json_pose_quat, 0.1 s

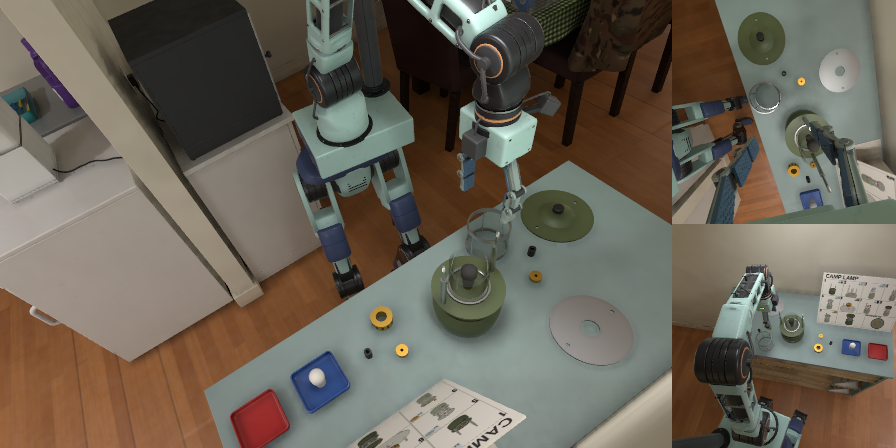R 473 124 1117, 1 -1 -100, 99 17 1, 88. Base. Camera 878 -192 1706, -63 7 -77, 34 92 -20
{"arm": {"position": [0.473, 0.124, 1.117], "rotation": [0.006, 0.644, 0.765, 0.001], "gripper": 0.088}, "base": [0.000, 0.000, 0.000]}

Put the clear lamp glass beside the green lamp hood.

{"arm": {"position": [0.509, 0.086, 1.113], "rotation": [0.007, 0.645, 0.764, -0.001]}}
